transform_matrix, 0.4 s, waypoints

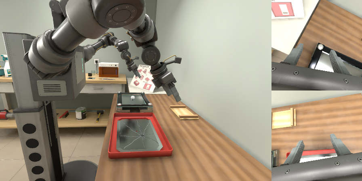R 574 -310 204, 57 0 -82, 0 -100 0, 70. L 556 306 200, 56 7 -83, 13 -99 0, 70. Base. Camera 293 -803 366, 21 94 -26, 98 -21 4
right matrix: 0.824 0.001 0.567 0.574 0.000 -1.000 0.002 -0.310 0.567 -0.001 -0.824 0.204; gripper: 0.070
left matrix: 0.819 0.127 0.559 0.556 0.103 -0.992 0.074 0.306 0.564 -0.003 -0.826 0.200; gripper: 0.070
base: 0.000 0.000 0.000

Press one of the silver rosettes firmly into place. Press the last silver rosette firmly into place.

right matrix: 0.818 0.001 0.576 0.576 0.001 -1.000 0.000 -0.311 0.576 0.001 -0.818 0.205
left matrix: 0.817 0.003 0.576 0.575 0.003 -1.000 0.001 0.309 0.576 0.001 -0.817 0.204
